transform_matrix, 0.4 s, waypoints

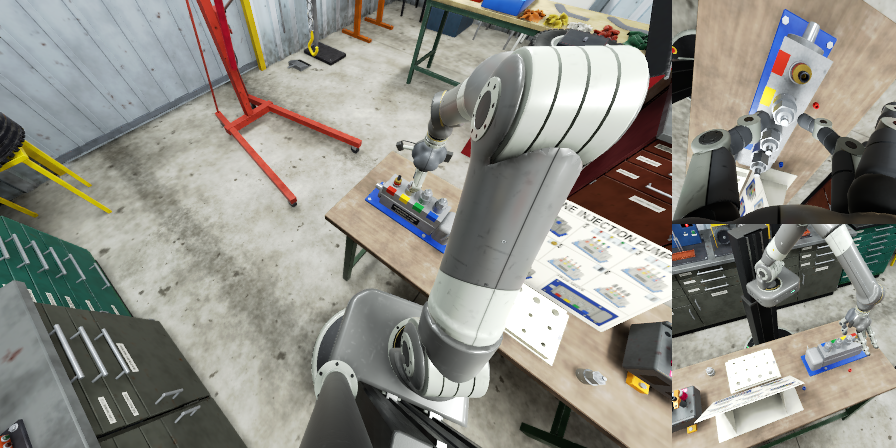R 596 97 192, 0 0 -100, 100 0 0, 37, tips 0 -31 176, 30 124 158, 0 29 178, -30 121 160. Base. Camera 2 180 820, 46 17 -87, 35 -94 0
matrix: -0.005 1.000 0.003 0.596 1.000 0.005 0.000 0.097 0.000 0.003 -1.000 0.192; gripper: 0.037; thumb: 0.000 -0.031 0.176; index: 0.030 0.124 0.158; middle: 0.000 0.029 0.178; ring: -0.030 0.121 0.160
base: 0.000 0.000 0.000

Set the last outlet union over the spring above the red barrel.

matrix: -0.070 0.998 -0.002 0.558 0.998 0.070 -0.004 0.036 -0.003 -0.002 -1.000 0.227; gripper: 0.042; thumb: 0.000 -0.034 0.176; index: 0.030 0.125 0.157; middle: 0.000 0.032 0.178; ring: -0.030 0.126 0.156
